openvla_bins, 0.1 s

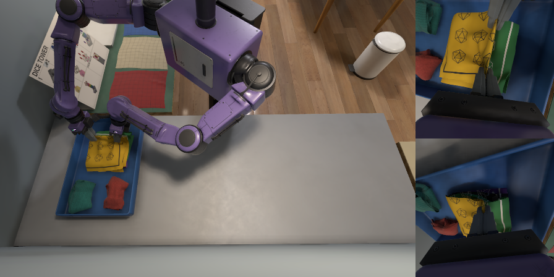R -522 -5 1004, 15 64 76, 5 -77 64, 5. L -411 0 1003, -34 59 73, 1 -77 63, 7. Base. Camera 1757, -1 -42 -91

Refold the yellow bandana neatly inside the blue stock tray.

128 127 129 128 128 128 0 129 127 130 128 128 128 17 128 128 128
